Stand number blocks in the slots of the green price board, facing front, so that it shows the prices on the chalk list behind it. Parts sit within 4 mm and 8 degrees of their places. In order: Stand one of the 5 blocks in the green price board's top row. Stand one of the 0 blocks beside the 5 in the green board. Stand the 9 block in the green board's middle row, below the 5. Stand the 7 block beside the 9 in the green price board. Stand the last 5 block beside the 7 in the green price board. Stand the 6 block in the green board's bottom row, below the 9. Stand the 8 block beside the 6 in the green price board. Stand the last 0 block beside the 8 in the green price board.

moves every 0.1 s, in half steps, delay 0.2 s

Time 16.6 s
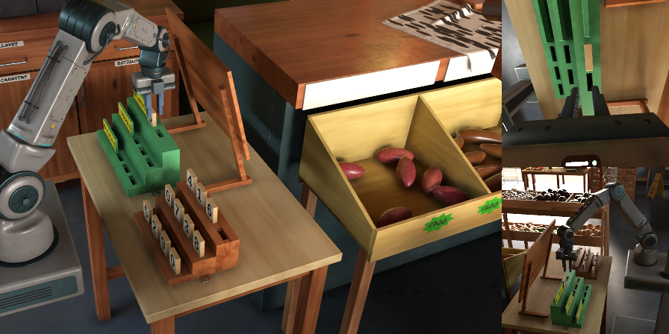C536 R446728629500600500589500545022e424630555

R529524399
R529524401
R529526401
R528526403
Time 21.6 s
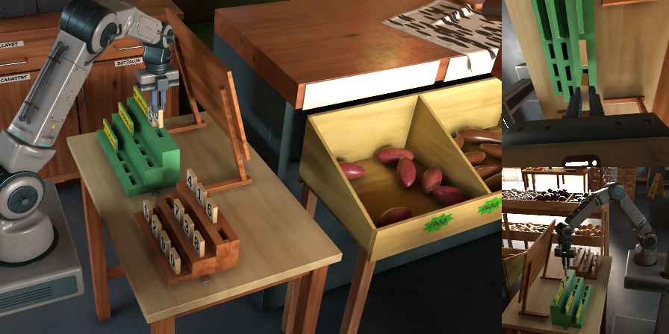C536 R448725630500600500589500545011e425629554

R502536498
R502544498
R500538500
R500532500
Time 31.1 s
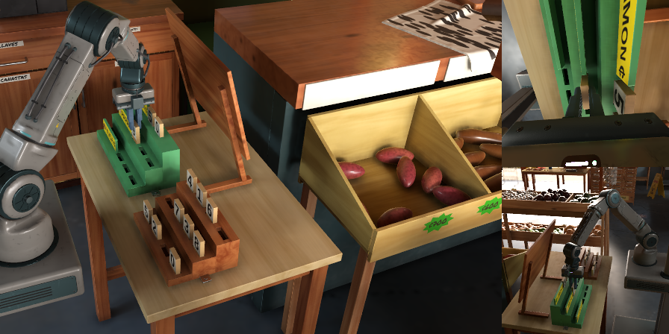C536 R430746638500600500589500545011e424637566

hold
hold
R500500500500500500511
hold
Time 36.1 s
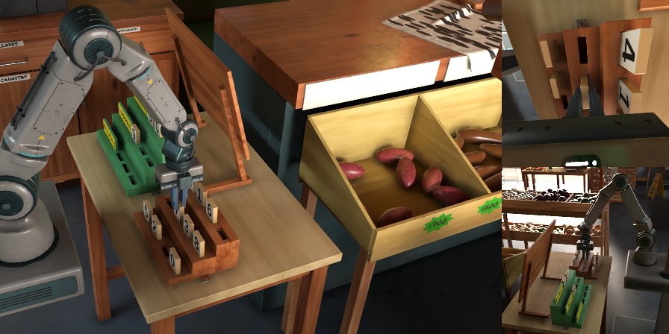C536 R471750559500600499589500545011e432623523

R453482598500500500500
R450482603
R450480603
R448482603
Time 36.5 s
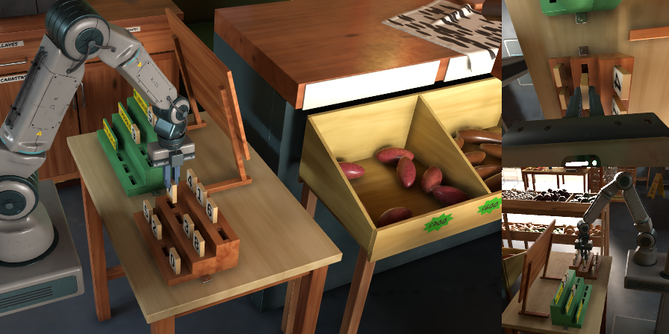C536 R463744573500600499589500545011e426620526

R450482603
R448482603
R450484605
R450486605
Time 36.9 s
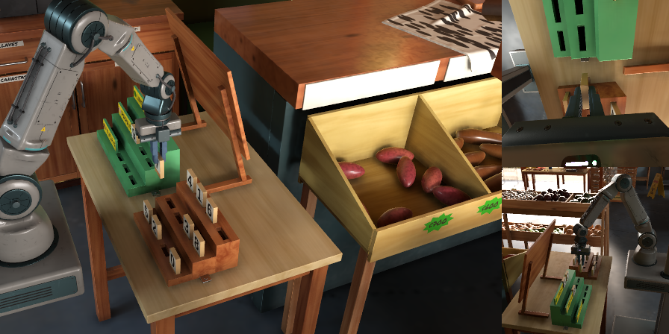C536 R452740594500600499589500545011e423621535

R451488599
R455490590
R464496573
R472502556
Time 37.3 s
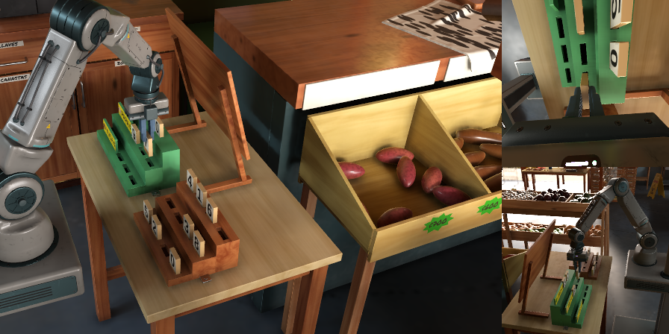C536 R442737615500600499589500545011e422624546

R485502530
hold
hold
R502500498
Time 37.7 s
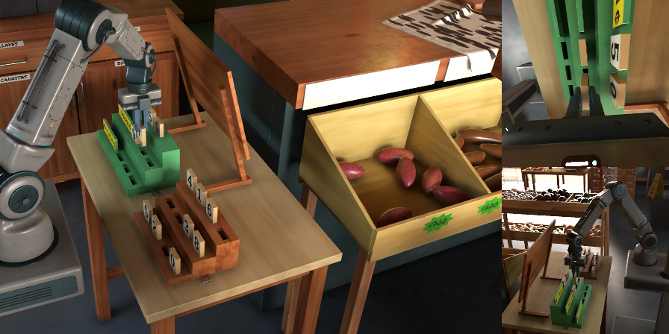C536 R437737624500600499589500545011e422628554

hold
R500500500
R500502500
R500518502e511508506
R502536502e516516513
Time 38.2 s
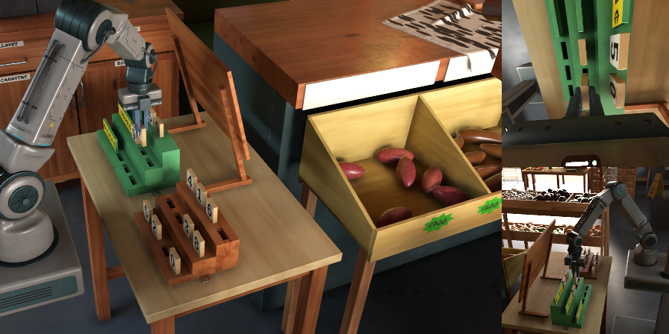C536 R437737624500600500589500545011e422628553

R502542502e515518517
R500538500
R498532500
R500530498
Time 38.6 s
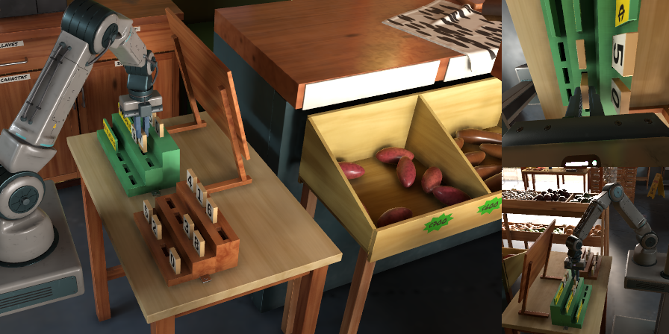C536 R437744625500600500589500545011e425630556

R500520500
R500508500
hold
hold
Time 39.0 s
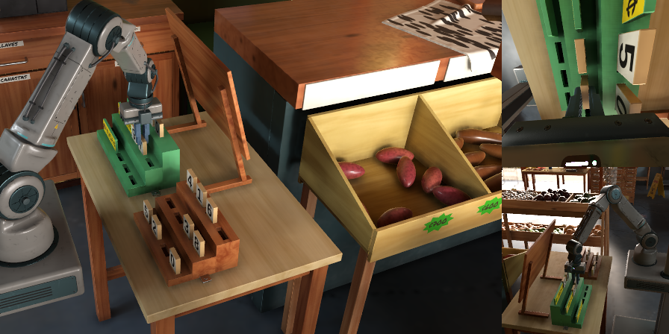C536 R437749625500600500589500545011e426633558

R500500500500500500511
hold
hold
R500500500
R500484500
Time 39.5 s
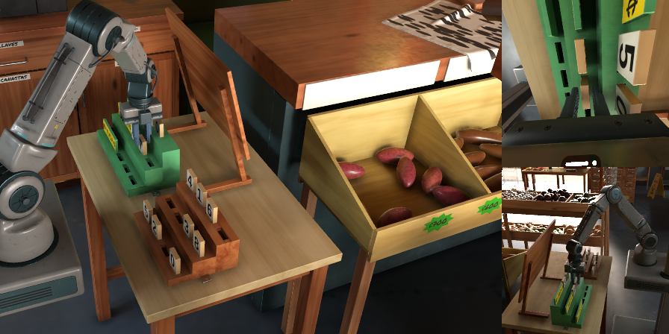C536 R437749625500600500589500545022e426633558

R500458500
R502432490
R504422474
R510436449
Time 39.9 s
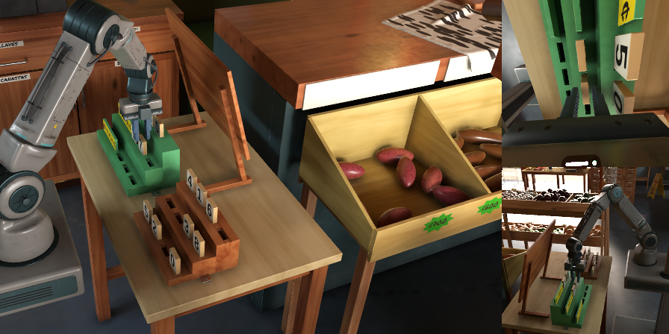C536 R437744625500600500589500545022e425631557

R515468419
R519502400
R521526396
R521538400
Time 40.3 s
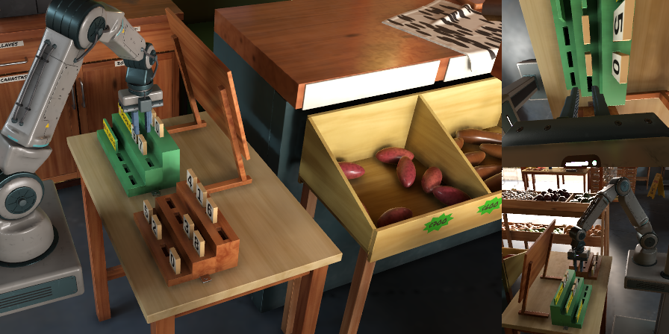C536 R440733613500600500589500545022e421623546

R518544402
R518548402
R518550404
R517548408
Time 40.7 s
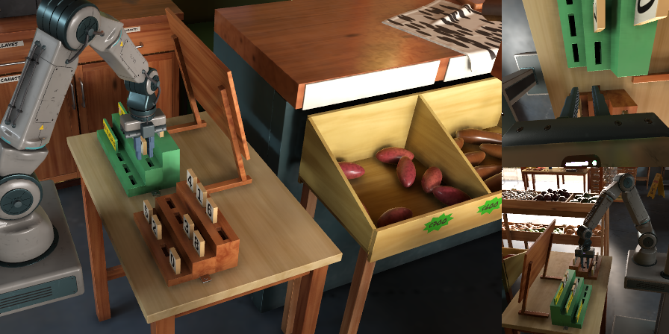C536 R444742590500600500589500545022e420619535

R517544412
R515536421
R513528435
R507518457
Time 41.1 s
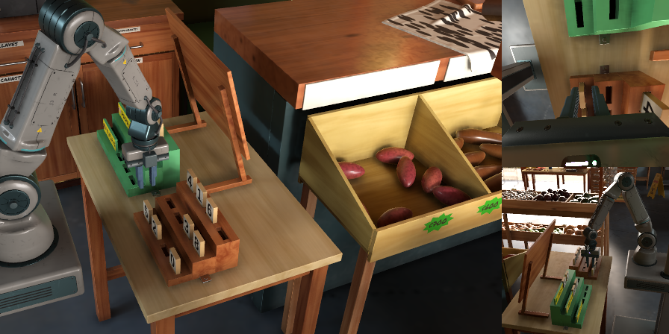C536 R448751574500600500589500545022e422619531

hold
R501500496
hold
hold
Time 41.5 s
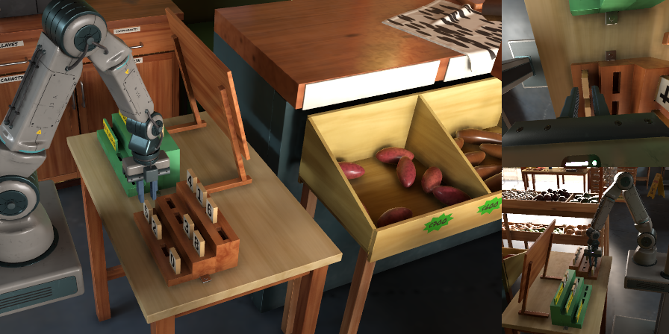C536 R449754566500600500589500545022e424620529

R500518498
R500536498
R500542498
R500534500
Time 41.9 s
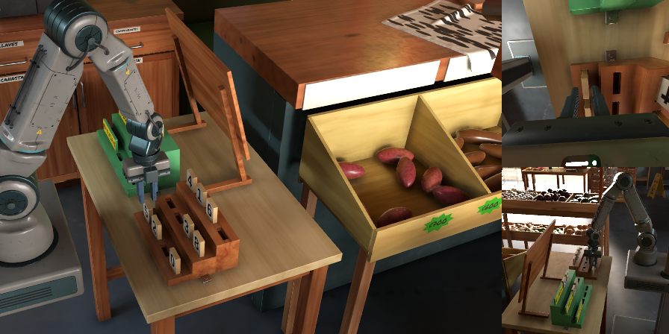C536 R449756566500600500589500545022e425620529

R500520500
R500510500
hold
R500502500
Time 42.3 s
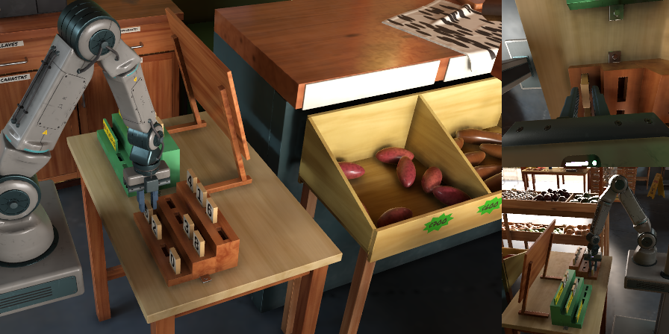C536 R450762566500600500589500545022e430624534

hold
R500500500500500500478
hold
hold
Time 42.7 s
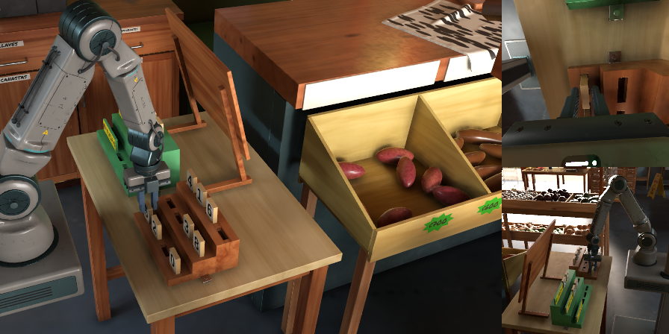C536 R450762566500600500589500545021e430624534

hold
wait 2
R500472498
R499446504
R497434532
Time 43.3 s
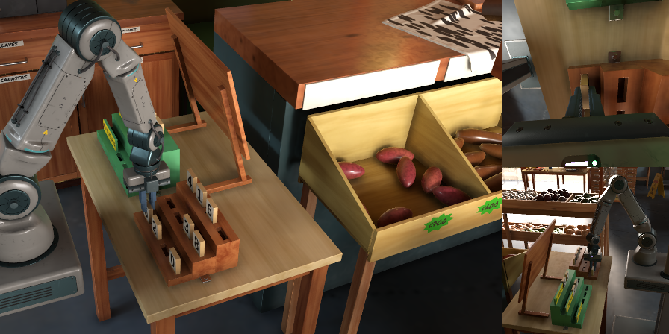C536 R449762566500600500589500545011e430624534

R493442566
R493448592
R490452600
R489454602
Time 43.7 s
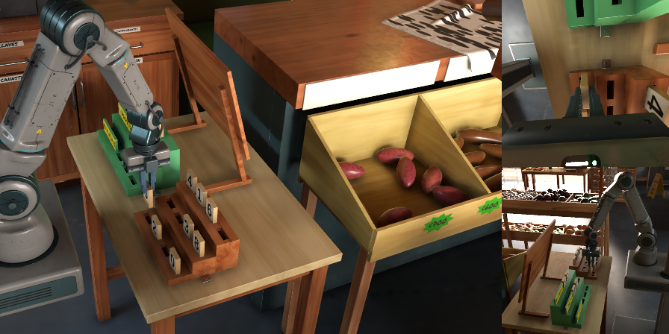C536 R448750575500600500589500545011e423619530

R489460604
R491464602
R491470594
R491480578
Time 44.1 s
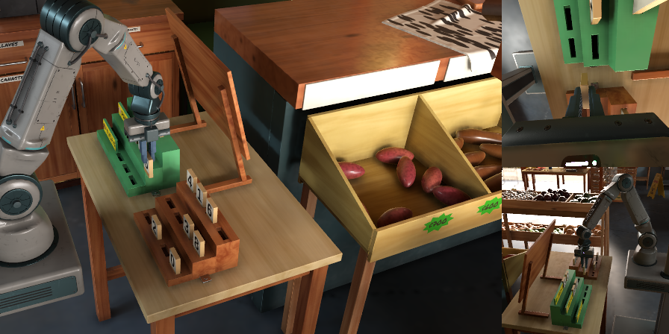C536 R446740598500600499589500545011e421621538

R494492558
R499498532
hold
hold
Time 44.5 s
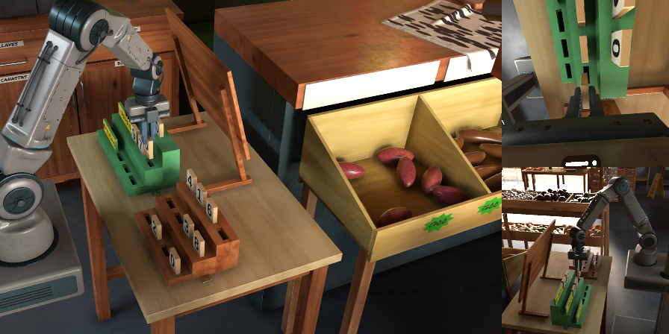C536 R444737610500600499589500545011e423624544

hold
hold
R500518502
R500536502
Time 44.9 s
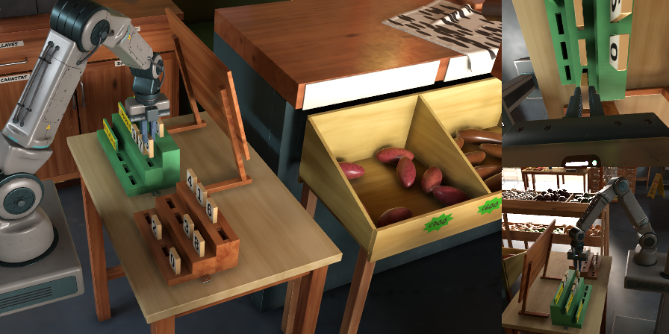C536 R444737611500600500589500545011e423624544

R500542502
R500538500
R500532498
R500530498
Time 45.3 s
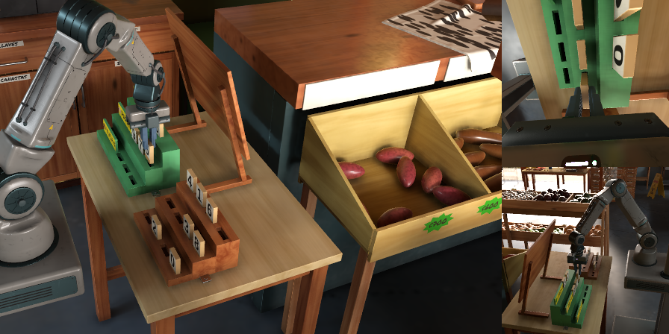C536 R444744611500600500589500545011e425626547

R500520500
R500508500
hold
hold
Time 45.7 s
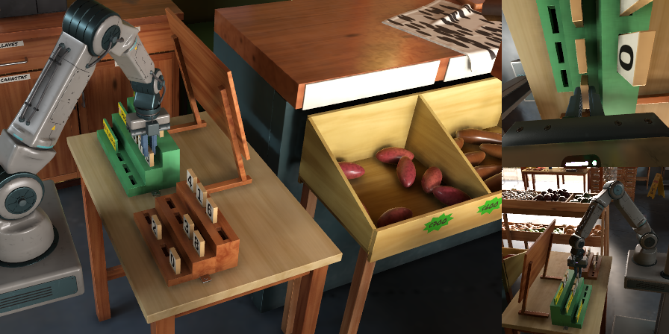C536 R444749611500600500589500545011e427629550

R500500500500500500511
hold
hold
hold
R500494500
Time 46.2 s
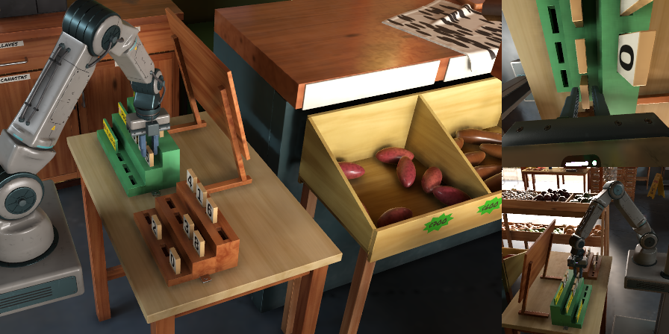C536 R444749611500600500589500545022e427629550

R500472500
R502444498
R510422487
R521416471
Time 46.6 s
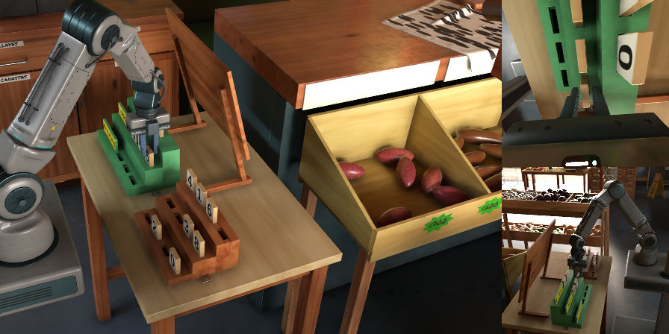C536 R444747611500600500589500545022e427628549

R539430446
R555450426
R567474412
R570488410
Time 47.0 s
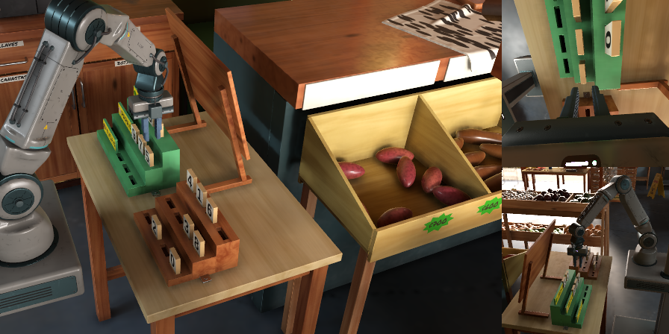C536 R448731606500600500589500545022e421621539

R570502410
R568508410
R570512410
R568516410
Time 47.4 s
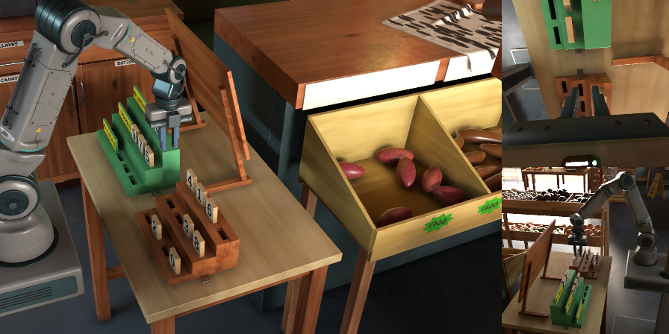C536 R462728588500600500589500545022e421618529

R568520410500500500500
R567522412
R565522415
R560522421
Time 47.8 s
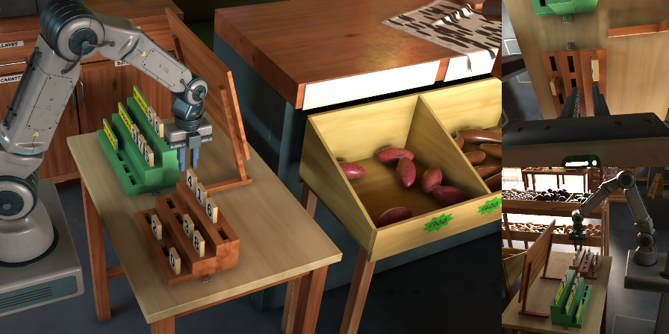C536 R478732568500600500589500545022e426619521

R549516435
R538512452
R521506473
hold
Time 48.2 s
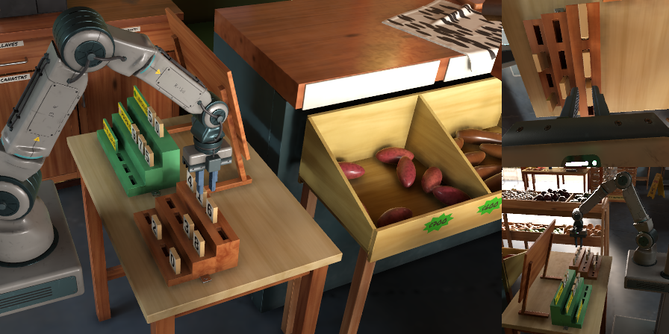C536 R489735554500600500589500545022e431621517

R500500500
hold
hold
R500518500
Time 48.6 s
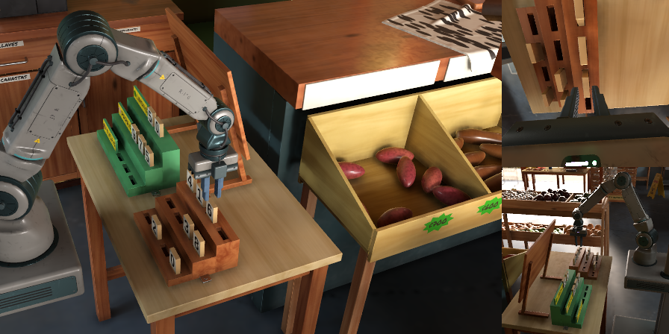C536 R492736551500600500589500545022e432622516

R502536502
R502542502
R502532500
R498520500
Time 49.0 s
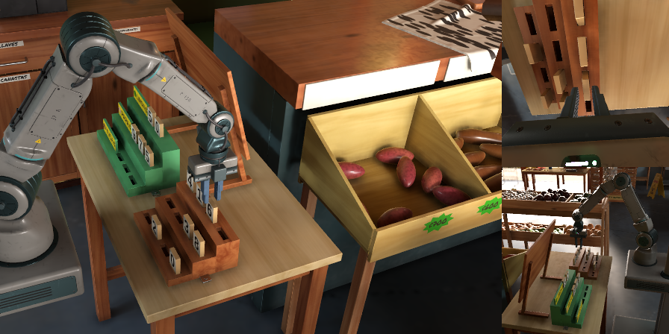C536 R492740551500600500589500545022e435623517

R498510500
R500504500
hold
R500500500500500500478
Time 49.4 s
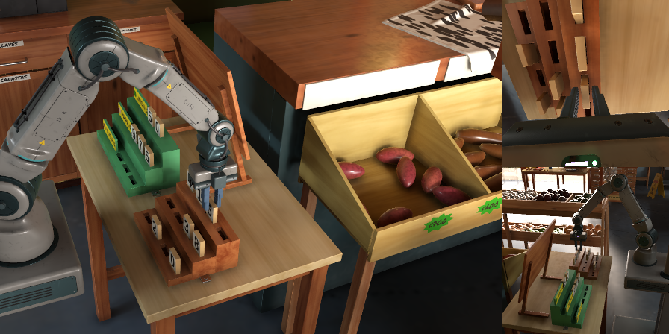C536 R492744551500600500589500545022e437625517

hold
hold
hold
hold
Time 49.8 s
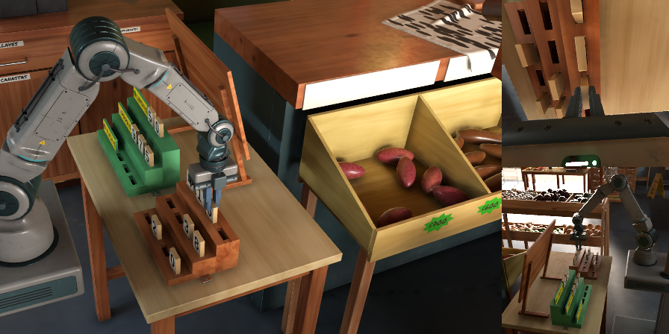C536 R492745551500600500589500545011e437625517

hold
R500474500
R500444500
R493418507
R483410515
R469414538
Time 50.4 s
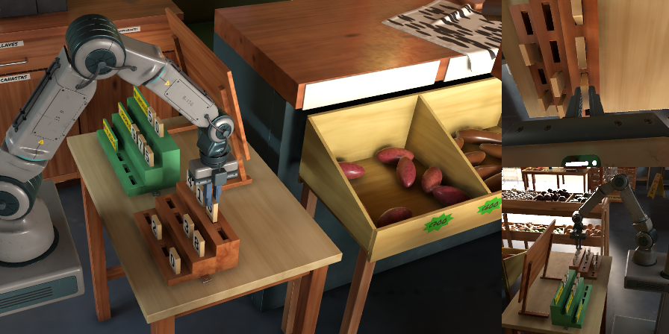C536 R492740551500600500589500545011e434623517

R454428555
R438452571
R430472578
R427490583
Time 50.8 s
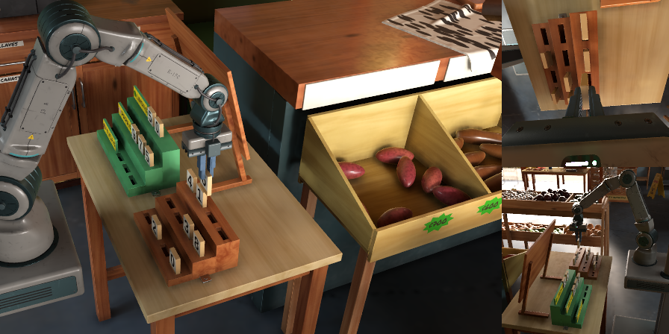C536 R486723558500600500589500545011e423617517

R429500586
R427512583
R428516581
R430522582
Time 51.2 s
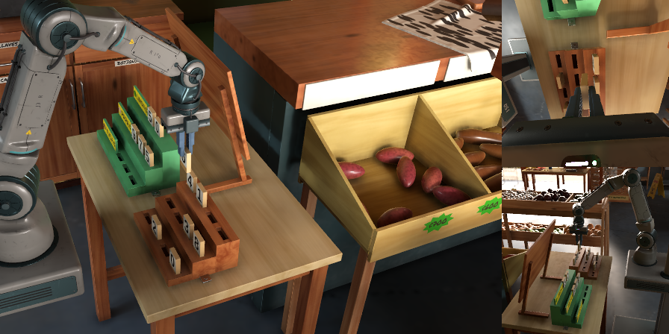C536 R472719574500600500589500545011e416615522

R430526582
R430530582
R430532580
R432534580
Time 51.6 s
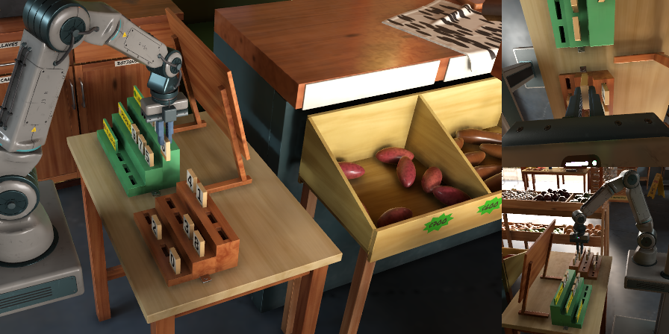C536 R457724590500600500589500545011e417617528

R432536580
R434538580
R433542576
R435544576
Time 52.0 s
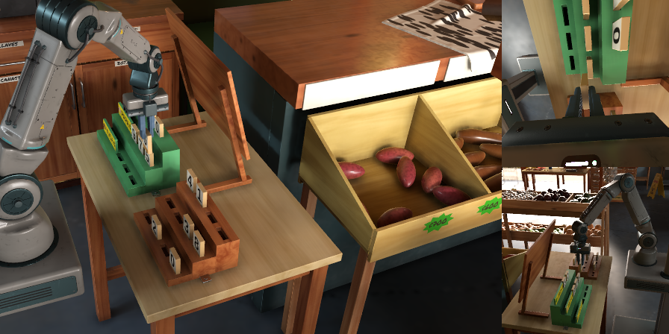C536 R442730606500600500589500545011e419620539

R435548574
R440548571
R445548564
R458544548
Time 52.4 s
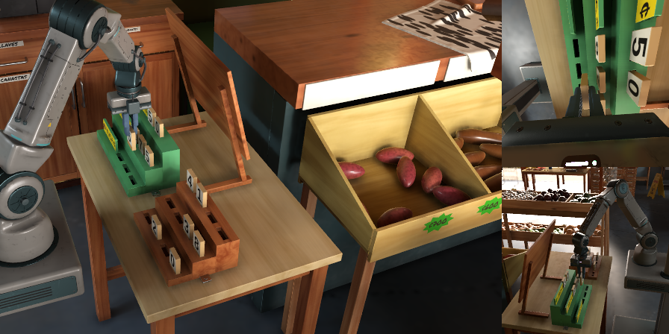C536 R428740622500600499589501545011e420627553

R470538534
R485522518
hold
hold
